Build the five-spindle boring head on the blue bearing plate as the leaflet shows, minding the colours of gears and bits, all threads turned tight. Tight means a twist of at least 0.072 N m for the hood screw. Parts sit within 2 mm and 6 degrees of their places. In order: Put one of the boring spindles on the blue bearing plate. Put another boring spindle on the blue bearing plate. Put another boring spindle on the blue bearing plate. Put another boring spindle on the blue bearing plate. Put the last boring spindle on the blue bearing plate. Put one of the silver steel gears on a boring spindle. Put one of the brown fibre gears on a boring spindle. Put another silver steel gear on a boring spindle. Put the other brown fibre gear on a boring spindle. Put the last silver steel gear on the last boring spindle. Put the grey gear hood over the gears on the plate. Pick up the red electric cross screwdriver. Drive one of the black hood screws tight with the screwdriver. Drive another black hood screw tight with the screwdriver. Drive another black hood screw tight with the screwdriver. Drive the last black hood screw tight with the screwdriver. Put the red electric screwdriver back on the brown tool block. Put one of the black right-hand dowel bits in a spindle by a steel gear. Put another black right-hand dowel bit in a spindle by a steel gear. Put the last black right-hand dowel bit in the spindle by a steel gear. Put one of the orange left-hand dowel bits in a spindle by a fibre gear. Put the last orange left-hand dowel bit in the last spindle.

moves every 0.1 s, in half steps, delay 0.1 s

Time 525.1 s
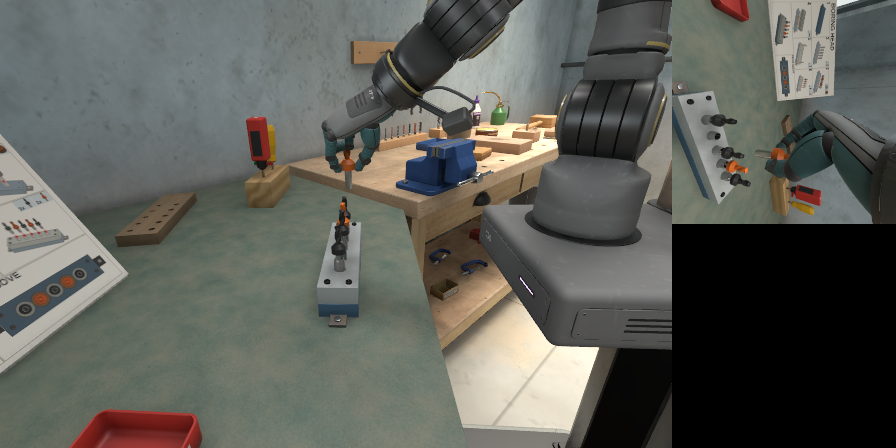C523 R500528366493582557401500488009t514523605i513551606m505538553e591451377

R494520500498492501500
R489544500497482499500
R487562499496474500500
R486576497497472499500
R488576496496476500500
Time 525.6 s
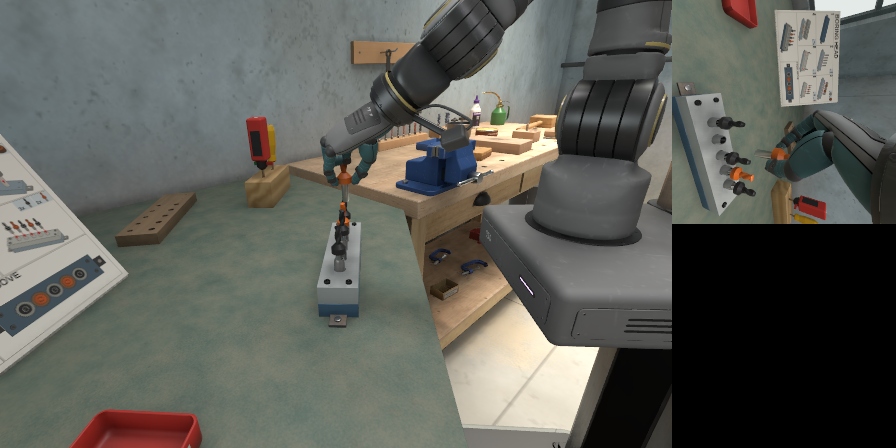C523 R499534366488582555402500479009t514523605i513551606m505538553e589451375

R492562497497484499500
R496544500
R498522501
hold
hold
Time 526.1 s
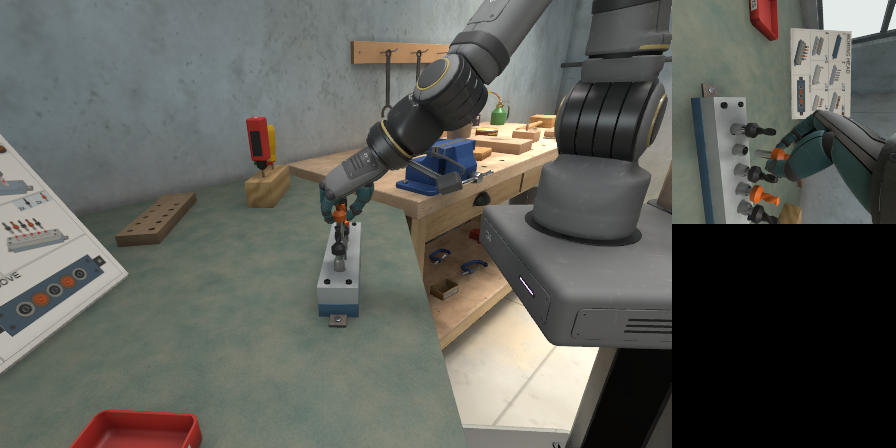C523 R497547365483583553405500468009t514523605i513551606m505538553e583452369

hold
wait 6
R497500503
hold
hold
hold
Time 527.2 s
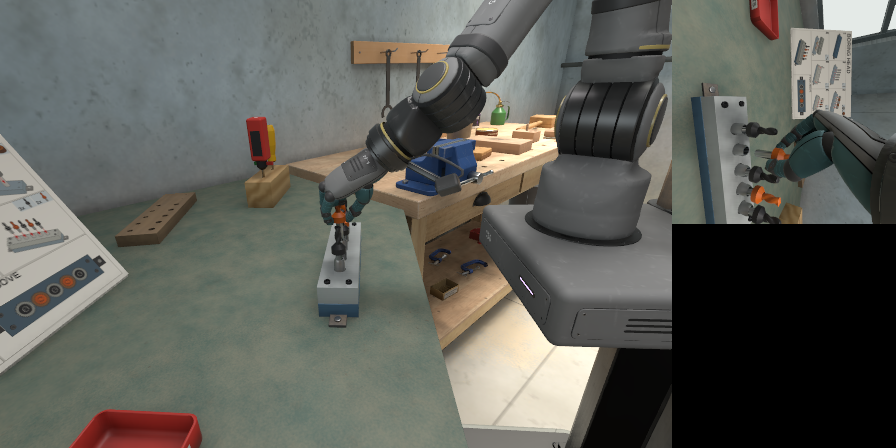C523 R497547365482583552405500468009t514523605i513551606m505538553e583452369

R505504496
R510508492
R510512494
R506514498
R497514503
R492512506
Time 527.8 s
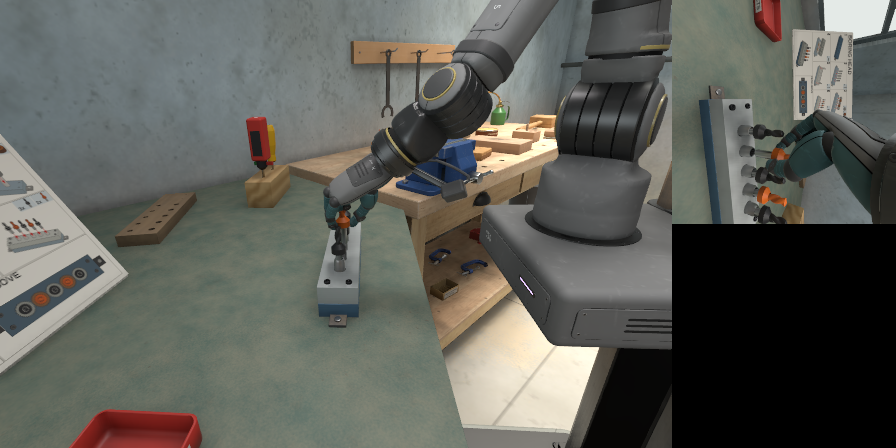C523 R498549364482583552405500468009t514523605i513551606m505538553e582452368

R489510509
R490508508
R494508507
R497508503
R500508500
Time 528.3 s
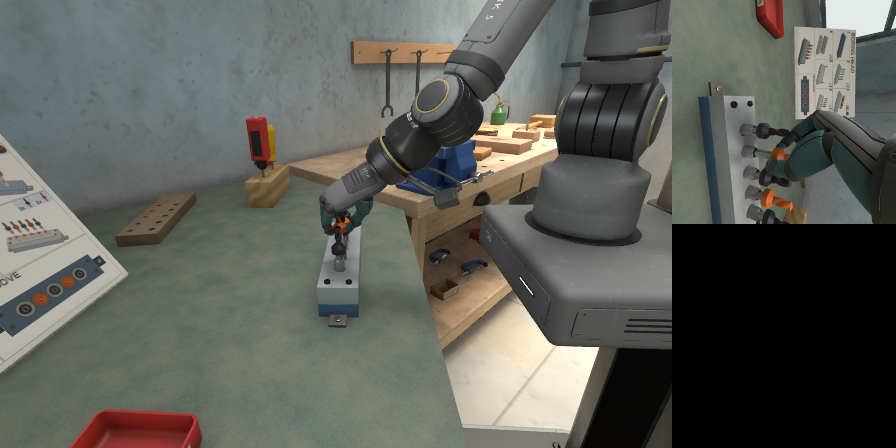C523 R497551365483583552405500468009t514523605i513551606m505538553e579452366

R502506499
R502504499
hold
hold
hold
